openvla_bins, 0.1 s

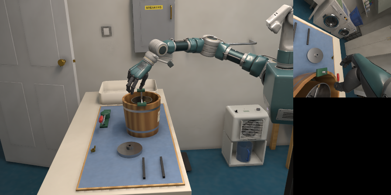R -51 -41 1310, -26 78 57, -63 31 -71, 57, tips 15 11 125, 24 82 125, 6 82 125, -10 40 66, -21 39 60. Base. Camera 729, -3 -93 -37

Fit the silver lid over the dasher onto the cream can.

125 140 120 124 141 130 151 128 128 128 128 128 128 128 128 128 128 128 128 128 128 128 128 128 128
